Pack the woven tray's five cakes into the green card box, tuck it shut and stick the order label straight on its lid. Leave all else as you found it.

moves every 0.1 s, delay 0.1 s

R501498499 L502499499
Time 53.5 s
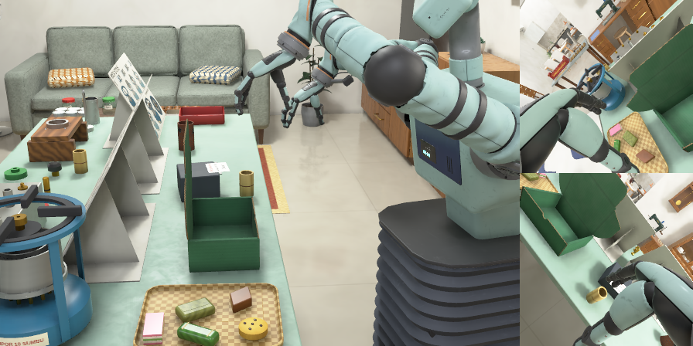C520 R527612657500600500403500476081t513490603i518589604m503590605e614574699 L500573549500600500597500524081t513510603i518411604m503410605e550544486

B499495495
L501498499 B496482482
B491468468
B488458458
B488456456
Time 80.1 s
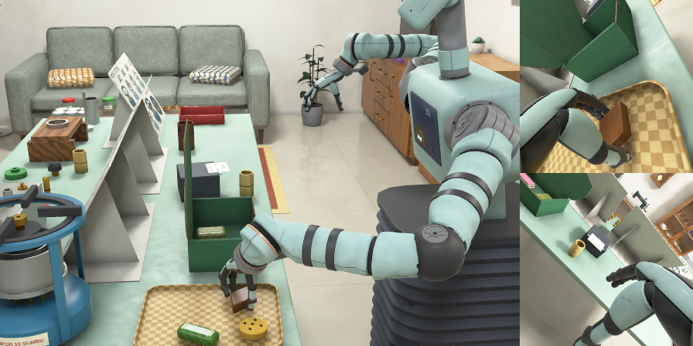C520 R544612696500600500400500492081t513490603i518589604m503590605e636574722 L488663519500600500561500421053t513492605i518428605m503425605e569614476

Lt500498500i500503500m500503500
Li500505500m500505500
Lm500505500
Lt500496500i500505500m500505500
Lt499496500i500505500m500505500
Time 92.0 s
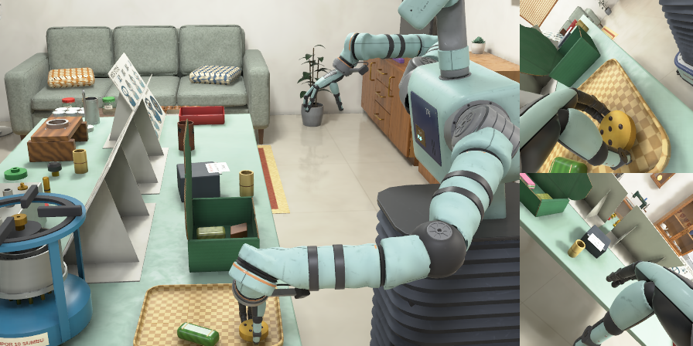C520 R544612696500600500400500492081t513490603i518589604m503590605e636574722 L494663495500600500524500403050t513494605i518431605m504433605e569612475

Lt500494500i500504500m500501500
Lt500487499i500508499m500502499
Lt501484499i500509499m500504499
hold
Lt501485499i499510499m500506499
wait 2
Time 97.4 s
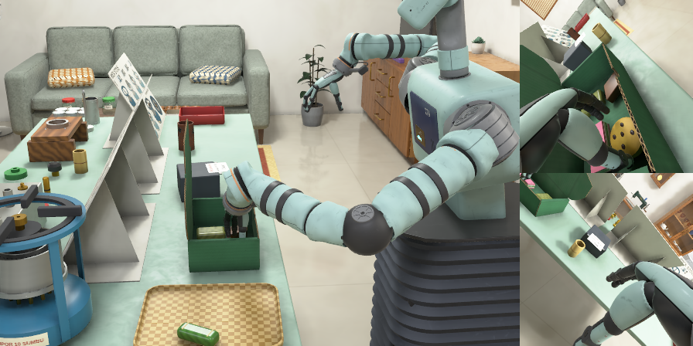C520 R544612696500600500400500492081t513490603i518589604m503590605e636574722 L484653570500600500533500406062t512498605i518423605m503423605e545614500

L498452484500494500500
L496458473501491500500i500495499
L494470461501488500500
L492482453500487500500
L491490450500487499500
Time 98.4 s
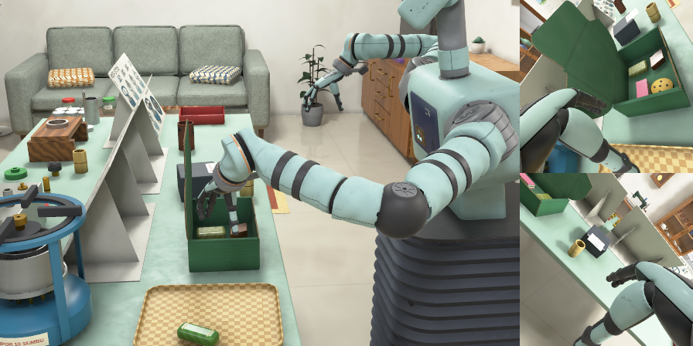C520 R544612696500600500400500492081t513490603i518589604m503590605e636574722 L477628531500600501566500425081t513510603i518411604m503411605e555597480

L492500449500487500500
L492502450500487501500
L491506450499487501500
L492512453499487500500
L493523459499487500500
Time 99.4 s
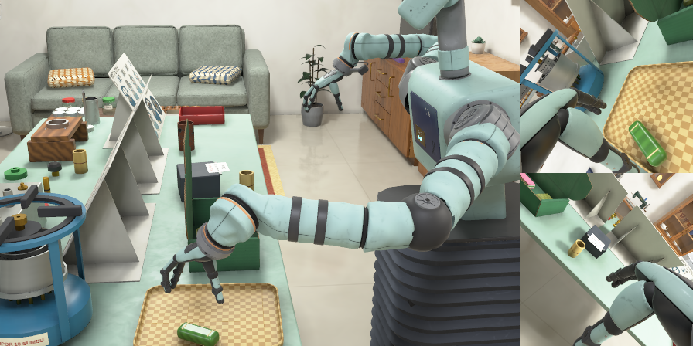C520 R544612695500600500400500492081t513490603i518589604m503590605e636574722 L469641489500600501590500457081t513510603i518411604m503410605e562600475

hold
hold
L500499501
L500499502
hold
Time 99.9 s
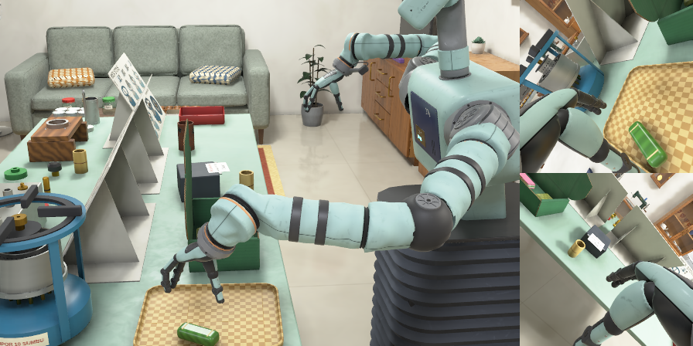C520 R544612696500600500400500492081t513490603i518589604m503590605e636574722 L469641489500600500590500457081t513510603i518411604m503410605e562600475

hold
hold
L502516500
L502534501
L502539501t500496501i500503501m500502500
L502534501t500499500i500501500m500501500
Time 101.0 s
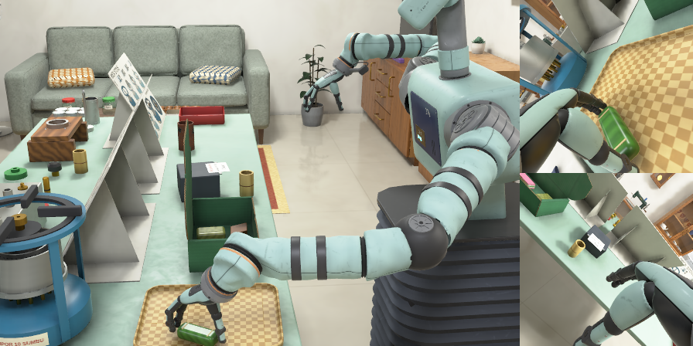C520 R544612696500600500400500492081t513490603i518589604m503590605e636574722 L470662490500600500590500457081t513509604i518412604m503412605e563610479

Lt500494501i500506501m500503500
Lt500491501i500509501m500505500
Lm500505500
Lt499499500i500501500m500505500
Lm500505500
Lt500496501i500504501m500501500
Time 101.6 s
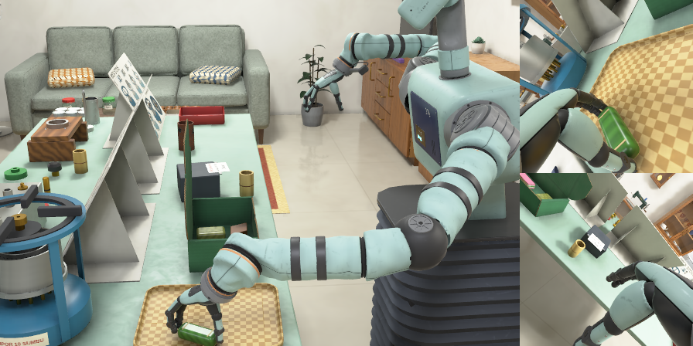C520 R544612696500600500400500492081t513490603i518589604m503590605e636574722 L470662490500600500590500457075t513504604i518417605m503416605e563610479

Lt500488501i499508501m500501500
Lt501483501i499510501m500502500
Lt501482501i499511501m500504500
Li500512501m500505500
Li500512501m500506500
Li500512501
hold
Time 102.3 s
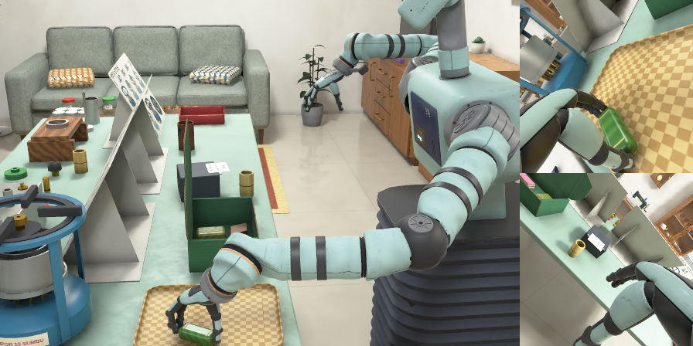C520 R544612696500600500400500492081t513490603i518589604m503590605e636574722 L470662490500600500590500457066t513499605i518421605m503420605e563610479

hold
hold
Lt500487500i500511500m500504500
L501498499
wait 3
L502482500t501486499i499510500m500504500
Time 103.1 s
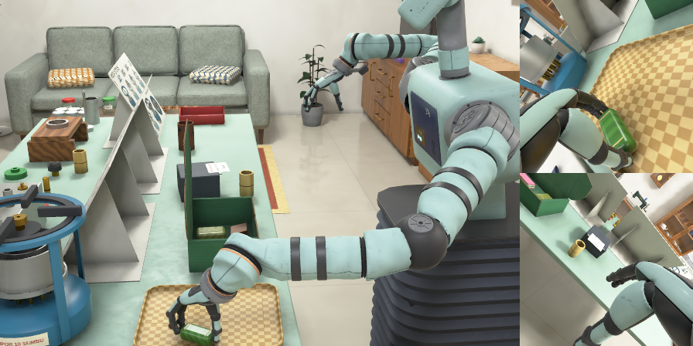C520 R544612696500600500400500492081t513490603i518589604m503590605e636574722 L470662490500600500590500457061t513497605i518424605m503422605e563610479

L502466502
L505463511500498500500
L508467523500496500500
L512475535500495500500
L515483544500493500500
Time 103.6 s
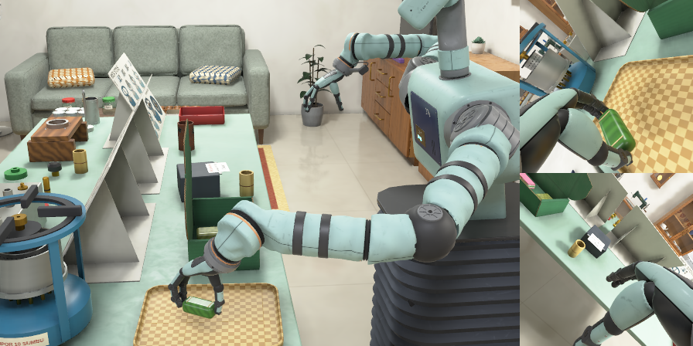C520 R544612696500600500400500492081t513490603i518589604m503590605e636574722 L472648495499600500592501460059t513495605i518424605m503423605e565604474

L516486548500493499500
L516486549501493499500
L515487550501492500500
L514489550501492500500
L511490551501492500500
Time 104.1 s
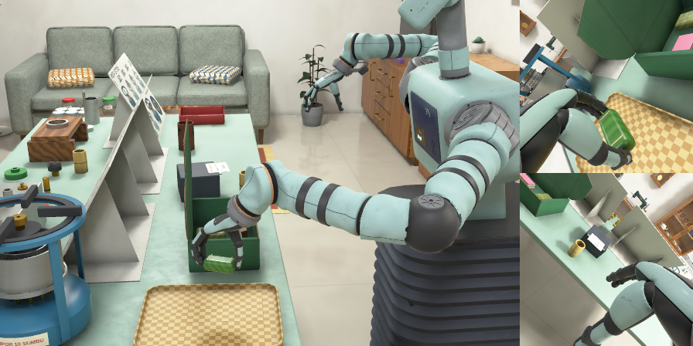C520 R544612696500600500400500492081t513490603i518589604m503590605e636574722 L479641521499600499596500473058t513494605i518424605m503423605e564600474

L507491551501492500500
L503493552501492499500
L500495552500492499500
L497498552500492500500
L495499552500492500500
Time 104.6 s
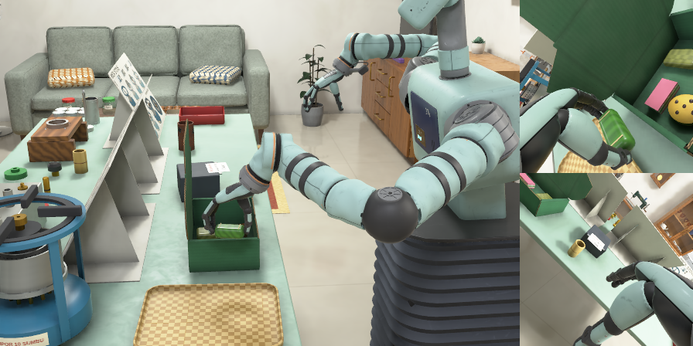C520 R544612696500600500400500492081t513490603i518589604m503590605e636574722 L482637549500600500599500489058t513494604i518425605m503423605e550602487

L493500551501492500500
L492501550501493501500
L492501550500493501500
L492500547500493500500
L496499529500495500500
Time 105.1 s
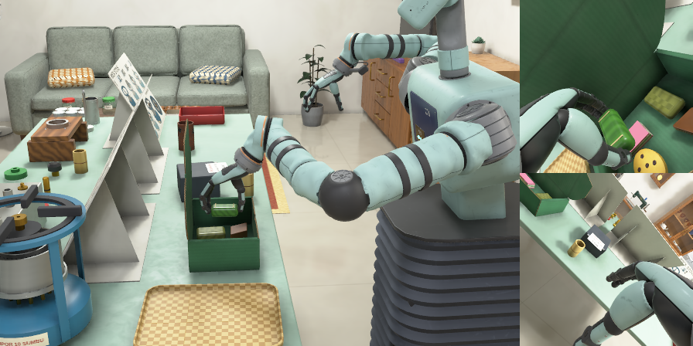C520 R544612696500600500400500492081t513490603i518589604m503590605e636574722 L477638577500600500600500503058t513494604i518425605m503424605e535603512

L500499509
L501499499501500501500t501486499i500513500m500506500
hold
L501498498
hold
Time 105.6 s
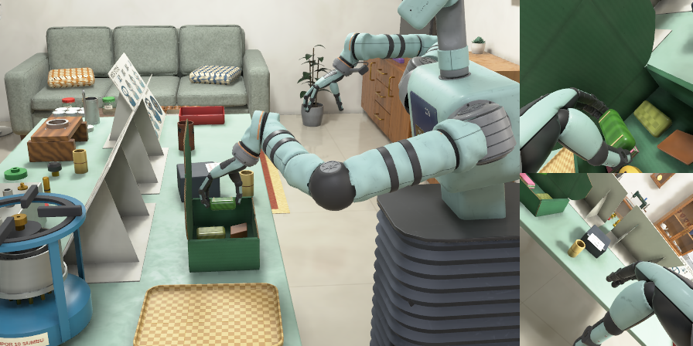C520 R544612696500600500400500492081t513490603i518589604m503590605e636574722 L476639585500600500600500508057t513494604i518426605m503425605e533603520

hold
L500518498t501487500i500509500m500503500
L500537497t501488500i500508500m500502500
L500542497t501489500
L500539498t501490500i499507500
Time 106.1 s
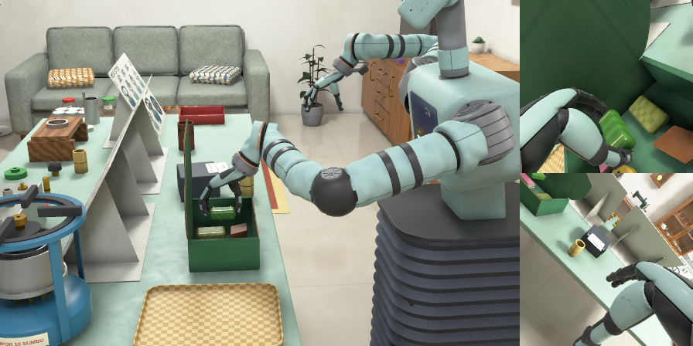C520 R544612696500600500400500492081t513490603i518589604m503590605e636574722 L475647585500600500600500508055t513494605i518427606m503425606e534607520

L501529498
L501520499t501493500i500505500m500501500
L501510499t500497500i500502500
L501502499t500501500i501500500m500499500
Li500499500m500499500
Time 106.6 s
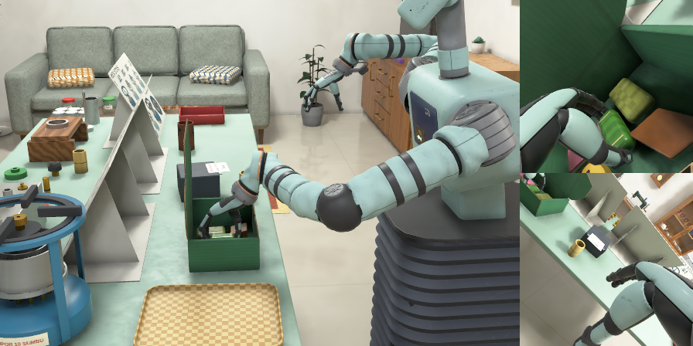C520 R544612696500600500400500492081t513490603i518589604m503590605e636574722 L475662584500600500600500508057t513495605i518426605m503425606e537614521

Lt500501500i500498500m500498500
Lt500501500i500498500m500497500
Lt500506500i500495500m500494500
Lt500512499i500488499m500489500
Lt500512499
Li500494499
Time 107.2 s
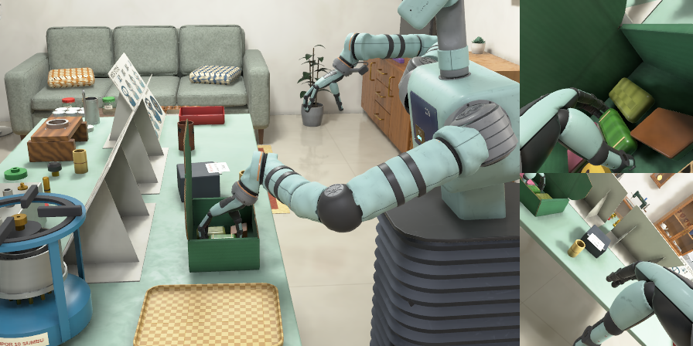C520 R544612696500600500400500492081t513490603i518589604m503590605e636574722 L475662584500600500600500508072t513502605i518418606m503418606e537614521

Lt500502500
hold
L501495499t499500500
L501477499
L502458499e492479496
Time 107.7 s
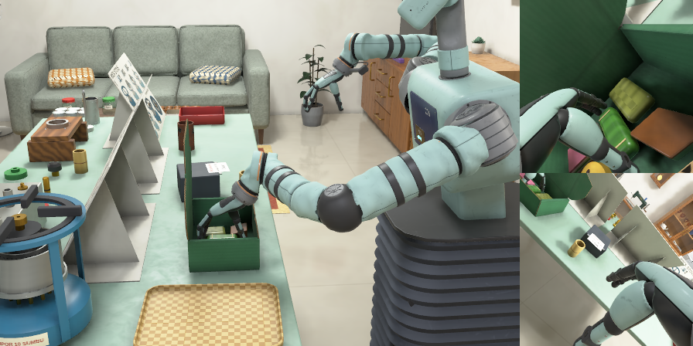C520 R544612696500600500400500492081t513490603i518589604m503590605e636574722 L475661584500600500600500508081t513509604i518412605m503412606e537614521

L502450500
L501452499
L501469499
hold
hold
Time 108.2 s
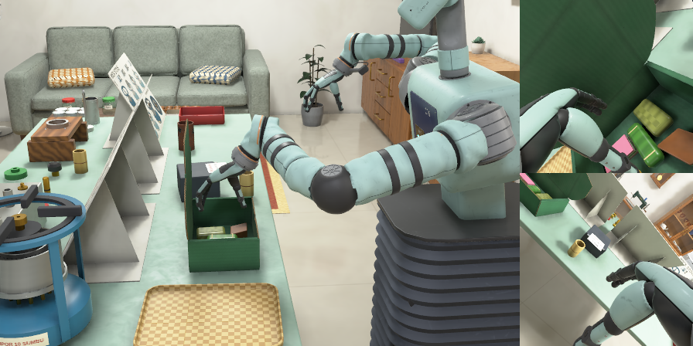C520 R544612696500600500400500492081t513490603i518589604m503590605e636574722 L475640584500600500600500508081t512510603i518412605m503412606e533604519

hold
hold
hold
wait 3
R490488508491504509500t500505501i500495501m500494500e501525501 L501477497503500501500t500495501i499508501m500504500
R478478516481508517500t500511501i500489501m500489500e498554503 L500455497507500501500t500489501i499514501m500510500
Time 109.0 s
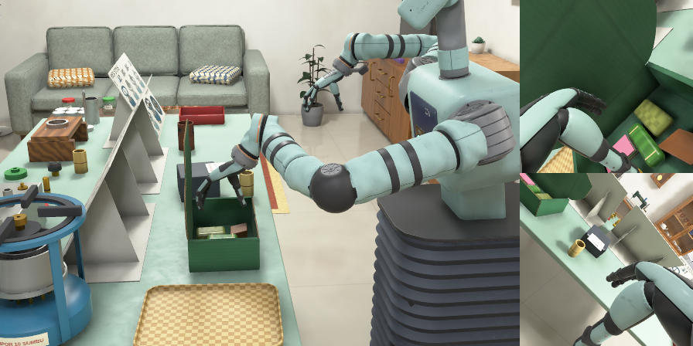C520 R543612696499600498400499493081t513490603i518589604m503590605e636574722 L475639584500600501600500508081t512510603i518412605m503412606e533604519

R475479516476507518500i500488501m500488500e490564503 L500447498508500501500t500489501i500514501m500511500
R475485510474504516500t500512500i500488500m500488500e486552501 L500448498508500500500t500488500i500511500m500511500
R474490499472501512500t500512500i500489500m500488500 L499448497508500500500t500489500i500510500m500511500
R471494488471497509500t500512500i500489500m500488500 L498449495508500500500t500489500i500510500m500512500
R468497474472491505500t500513500i500489500m500488500 L496448494509500501500t500489500i500511500m500512500
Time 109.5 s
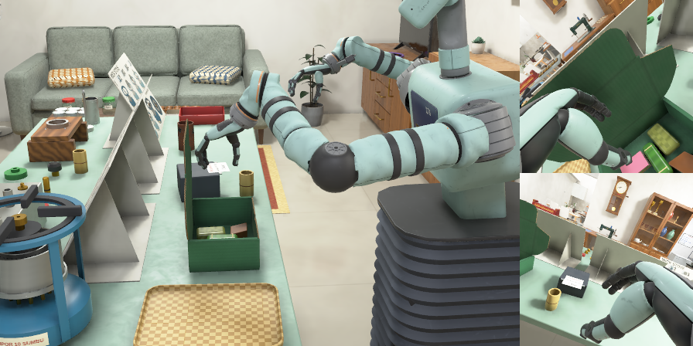C520 R527603699472583453404472509052t513507605i518571606m503571605e631600723 L474611584498599515600500508051t512493605i518432606m503428606e532592515

R467498462473487502500t500512500i500488500m500488500 L494450494510500501500t500490500i500505500m500512500
R467496453477485499500t500510500i500487500m500488500 L486455489509500501500t500491500i500506500m500506500
R468493447482484497500t500510500i500494500m500495500 L476463484509500501500t500497500m500505500
R466489446485485495500t500503500i500494500m500494500 L467478479509500501500t500496500
R463486448487487494500t500504500 L463492476508500501500t501495499i500505499m500504499
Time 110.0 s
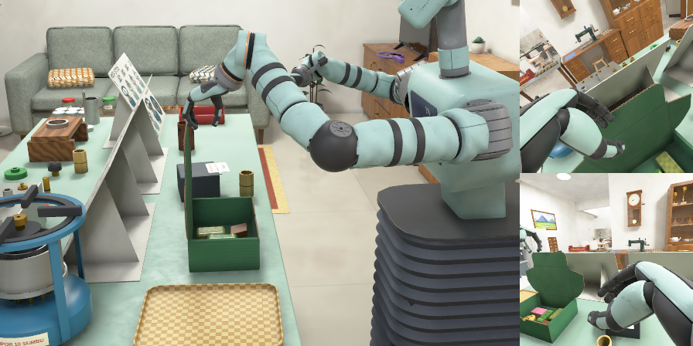C520 R509601675490554416403476495021t513522605i518555606m503556605e607606728 L465588578497595532600500508028t512481605i518442606m503441606e532581514

R458485454489492495500t500502499i500496499m500498499 L476499483t500498500i500500499m500501500
R454485460490497496500t501512496i500491497m500496498
R451488465492501497500t500501500i500499500m500499500 Li500498500m500499500
R449492467495505498500t501507499i500496499m500497500
R449497465499507498500t501511497i499494498m500496499
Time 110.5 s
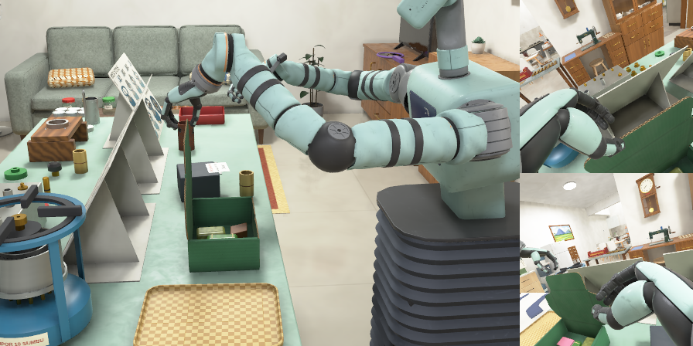C520 R484594652504537407402483489009t513529603i518549605m503552605e573601724 L457588573497593537600500508025t513479605i518442605m503442606e531582515

R450502461502507499500t500498501i500503500m500501500
R454507457507507500500
R459512454513506500500m500503501e453490467
R466517454520505500500i500503501
R472522457526504501500
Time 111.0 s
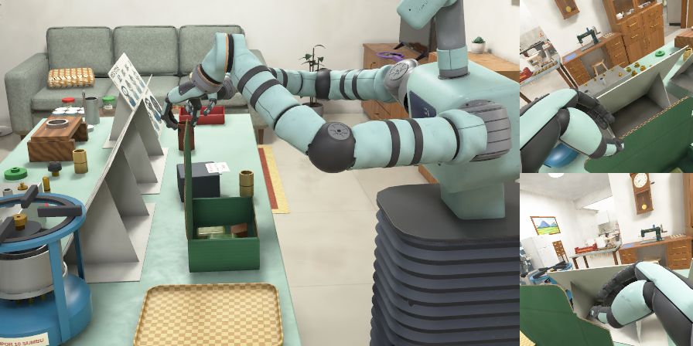C520 R458599629496549413401486496012t513527604i518552605m503553605e546598710 L457588573497593537600500508025t512480605i518442605m503442605e531582514

R479521471530505502500
R485518486531506503500
R488513502532507504500
R489509512530508504500
R494504510518506503500
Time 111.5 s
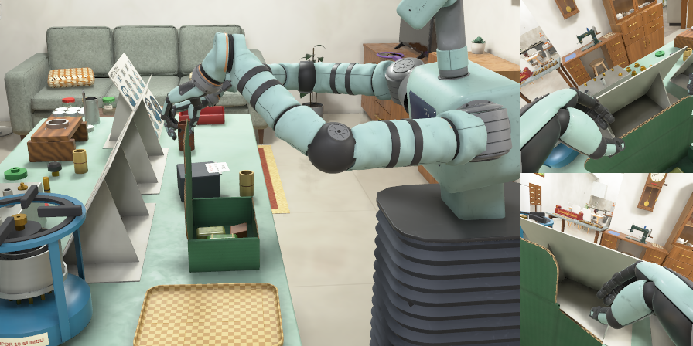C520 R447610622487586451401483497013t513527604i517553605m503553605e531588694 L457588573497593537600500508025t512480605i518442605m503442605e531582514

R499501504507503501500
hold
hold
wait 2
R502498499
R503497500
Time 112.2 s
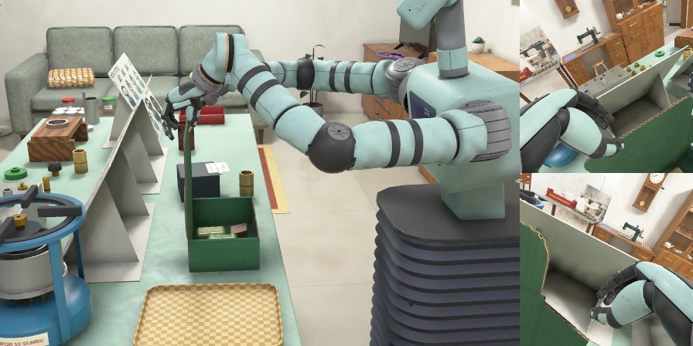C520 R445611624484591462402482499013t513527604i517553605m503553605e530586692 L457588573497593537600500508025t512480605i518442605m503442605e531582514

hold
hold
hold
R502509498 L502508506t500493500i500504500m500505500
R501519496500500499500 L503518513
R499522493 L502523513i500504500m500505500
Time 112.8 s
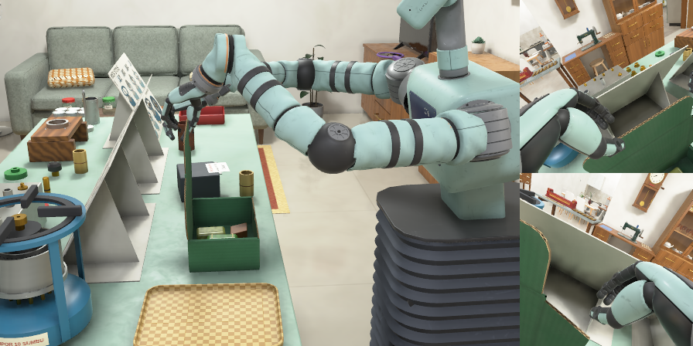C520 R446613624484591462402482499013t513527604i517553605m503553605e530586693 L457589574497593537600500508023t512479605i518443605m503443605e531583515

R498520491 L501524511t500496499i500501500m500501500
R500512493 L501523509t501490497i500506499m500504499
L501521508t500500499i500502500m500501500
L502512506t500502500
R501498500t500499500 Lt500505501
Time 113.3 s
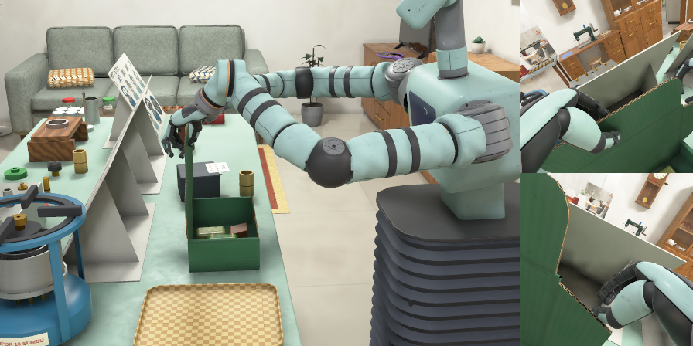C520 R445622621485591462401483499013t513527604i517553605m503553605e529591690 L457603581497593537600500508007t513468603i518449605m503449605e531590517

Lt500503501
Lt500500501i500502500m500503500
Lt500496500i500504500m500505500
Lt500495500i500504500m500505500
Lt500495500i500504500m500506500
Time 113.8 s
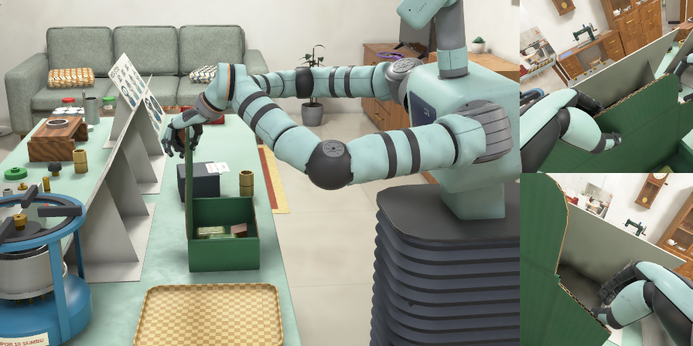C520 R445622621485591462401483499014t513526604i517553605m503553605e529591690 L457604581497593537600500508007t513471605i518451605m503452606e531591517

Lt500496500i500505500m500506500
Lt500496500i500505500
Lt500500499i500505500m500500499
Lt501487495i499506497m501505497
Lt503475489i499513493m501509495
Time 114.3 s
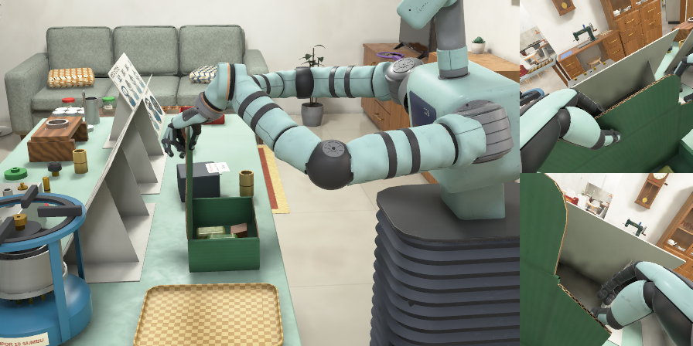C520 R445622621485591462401483499014t513526604i517553605m503553605e529591690 L457604581497593537600500508001t513469605i518456606m503455606e531591517

Lt504467482i498518489m501512494
L501499499
L501502499m501512493
L502505499i497518490
L502505499
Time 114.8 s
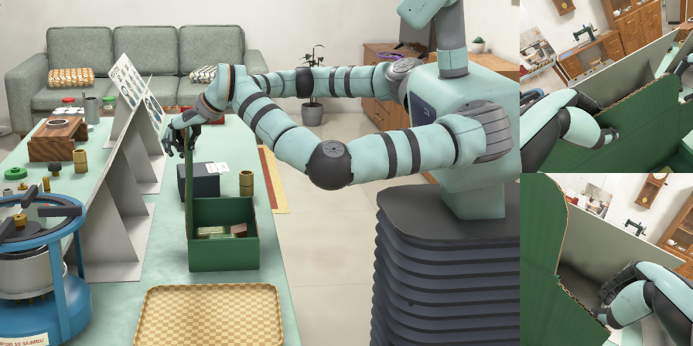C520 R445621621485591462401483499014t513526604i517553605m503553605e529591690 L457604581496593537600501508000t513466604i518457605m503456605e531591517

R501499499
hold
hold
L500505499
hold
R499499498
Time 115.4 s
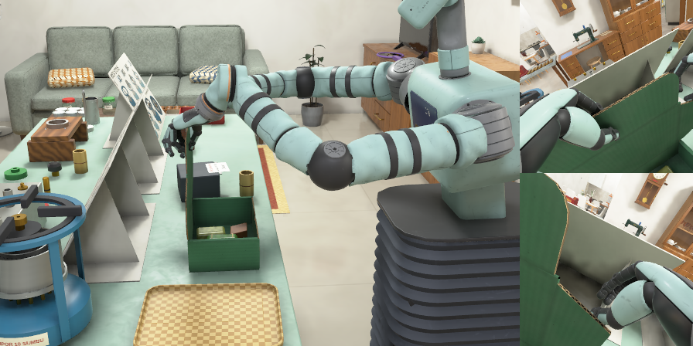C520 R445621621485591462401483499014t513526604i517553605m503553605e529591690 L457604581496593537600501508000t513466604i518457605m502457605e531592517

hold
hold
hold
R508498502 L501506499
R515498505t500498500i500502500m500502500
R516498505500500499500
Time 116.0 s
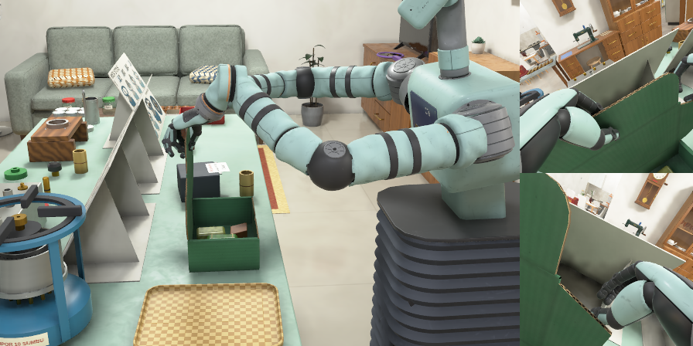C520 R446621621485591462401483499014t513526604i517553605m503553605e529591691 L457604581496593537600501508000t513466604i518457605m502457605e531592517

R513499502500499498500t500496500i500503500m500503500 L500506499
R511499499499498497500t499493500i500503500m500503500
R511499496499498497500
R511499495499499497500t499490500i500504500m500504500
R511499494499499497500i500503500m500503500
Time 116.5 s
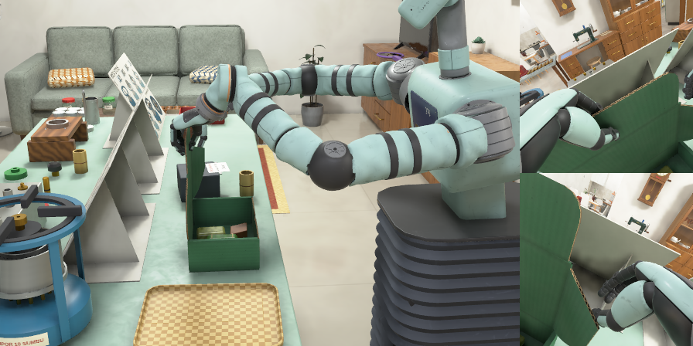C520 R453621622488591460401486498020t513523604i518556605m503556605e532590695 L457604581496593537600501508000t513466604i518457605m502457605e531592517

R510499492499499497500t500489500i500505500m500505500
R509499489499499497500i500503500m500503500
R507499487498498496500t501489500i500505500m500505500
R505499486497498496500t502492500i500503500m500503500
R503499486496499496500t503490500i500505500m500505500
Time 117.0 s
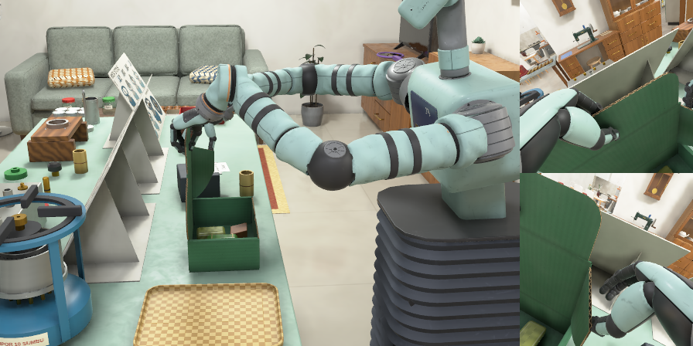C520 R459621618495591458400492496035t511514604i518562605m503562605e532590695 L457604581496593537600501508000t513466604i518457605m502457605e531592517

R501500485496499496500t503493500i500502500m500502500
R500500485495498497500t504495501
R500500487494499497500t503501501i500498500m500498500
R500500488493499497500t502505501
R498500489492499498500t501508500i500496500m500496500
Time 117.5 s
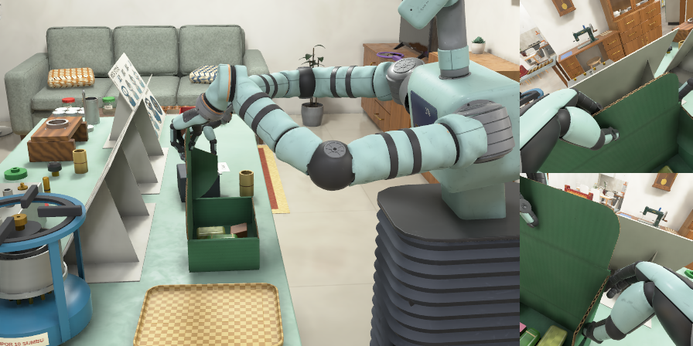C520 R459622611502586450400499493046t512507604i518565605m503565605e530592691 L457604581496593537600501508000t513466604i518457605m502457605e531592517

R497500489491499499500t501506500m500499500
R497500490491500499500t502519498i500489498m500494499
R498500492491500499500t504532492i500481494m500490497
R498500492490500499500t504535489i499479493m500488496
R498500492490500499500t503524492i499481494m500490497
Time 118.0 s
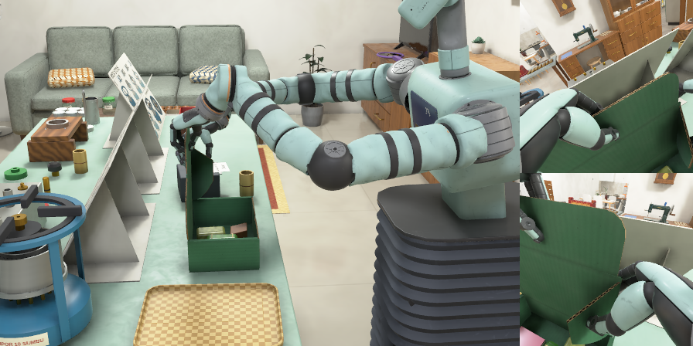C520 R458622606506577437400500492025t512520604i518557604m503559604e530596689 L457604581496593537600501508000t513466604i518457605m502457605e531592517

R498500492491500500500i499480493m501490497
R499499492492500500500t501508498i500484494m501493499
R499499493493500500500t502512496i501482493m500491499
R499500492494500500500t502514494i502482493
R499501492494500499500t503517493i501482493m500492498
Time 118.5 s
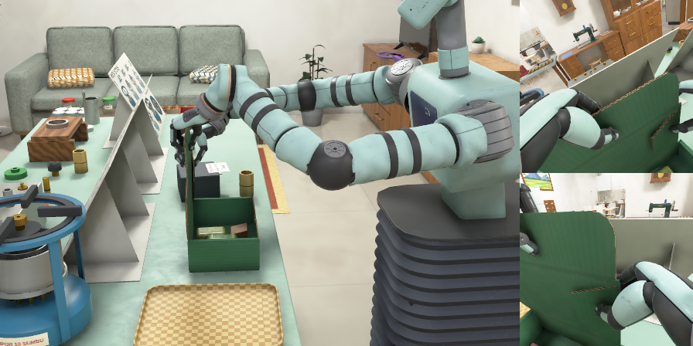C520 R456622604506566425400500492001t512533601i515547602m504548602e530601689 L457604581496593537600501508000t512466604i518457605m502457605e531592517

Rt503519491i500482492m501492497 Lt503470483i498519489m503513493
Rt503520491
R501500493t503518492i499484492m500493498
Rt503516494i500486494m500495499
Rt503514495i500489495
